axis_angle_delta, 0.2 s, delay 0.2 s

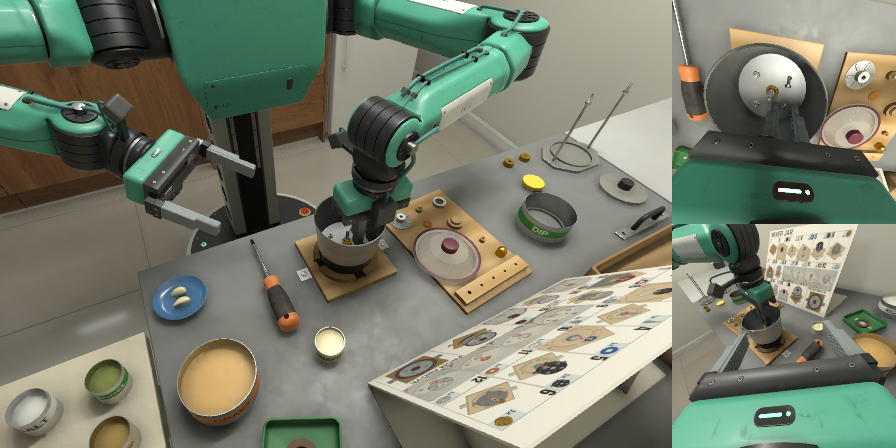R 507 -168 183, 63 73 -26, 76 -65 0, 110. L 580 24 75, 0 0 -100, 4 100 0, 15. Base. Camera 906 -230 550, -58 35 -74, 46 89 6

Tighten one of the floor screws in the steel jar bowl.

right position: 0.0 0.0 0.0
left position: 0.0 0.0 0.0; rotation: 0.00 0.00 1.00 52.6
base: 0.0 0.0 0.0
